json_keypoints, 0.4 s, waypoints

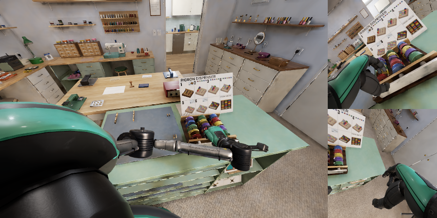R 517 -220 384, -1 0 -100, 100 2 -1, 46, tips 15 5 124, 15 89 126, 7 44 74, -10 40 66, -22 39 60. L 508 57 116, 28 19 -94, -69 -64 -33, 35, tips 15 -23 125, 24 -71 125, 6 -75 126, -10 -40 66, -22 -39 59. Base. Head 36 38. Camera 106 53 595, 61 46 -65, 59 -81 -2
{"right": {"points": [518.7, -220.1, 503.7, 483.9, -220.4, 384.2, 550.2, -219.0, 383.3], "thumb": [15.1, 4.8, 124.2], "index": [14.6, 88.8, 125.6], "middle": [6.6, 43.7, 74.2], "ring": [-9.9, 40.0, 65.6], "little": [-21.6, 38.8, 59.8]}, "left": {"points": [473.8, 34.3, 228.9, 488.7, 39.4, 106.8, 526.5, 74.3, 125.1], "thumb": [15.3, -23.4, 124.6], "index": [24.2, -71.2, 125.5], "middle": [6.0, -74.7, 125.8], "ring": [-10.0, -40.3, 65.6], "little": [-21.7, -39.4, 59.4]}, "base": [0.0, 0.0, 0.000], "head": [0.631, 0.669]}

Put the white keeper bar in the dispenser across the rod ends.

{"right": {"points": [518.0, -220.4, 503.5, 482.9, -220.2, 384.0, 549.9, -219.1, 383.1], "index": [14.6, 89.4, 125.6], "middle": [6.6, 43.8, 73.6], "little": [-21.4, 38.6, 58.9]}, "left": {"points": [421.9, 33.3, 274.1, 437.1, 39.2, 152.3, 473.7, 73.1, 170.1], "thumb": [15.4, -23.4, 124.6], "index": [24.1, -70.8, 125.4], "middle": [6.0, -70.2, 125.4], "ring": [-10.1, -40.3, 65.7], "little": [-21.5, -38.8, 59.6]}, "base": [-0.3, -0.2, 0.000], "head": [0.618, 0.668]}
